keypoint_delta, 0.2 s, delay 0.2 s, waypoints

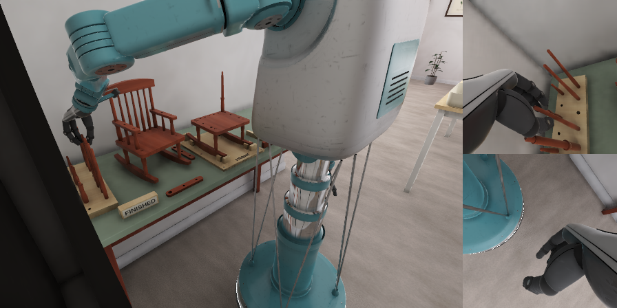R 451 718 900, 50 75 -44, -56 67 50, 24, tips 15 19 124, 16 74 126, 6 43 74. L -483 358 729, 0 100 0, 98 0 -20, 20, tips 15 -29 124, 24 -64 125, 6 -64 125. Base. Camera 1260, 0 49 87, 100 0 0

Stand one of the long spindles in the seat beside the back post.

R500500500503497499498503503t500500501i500500500m500500501 L500540500504500499496500501t500499500i500500500m500499501 B500500500
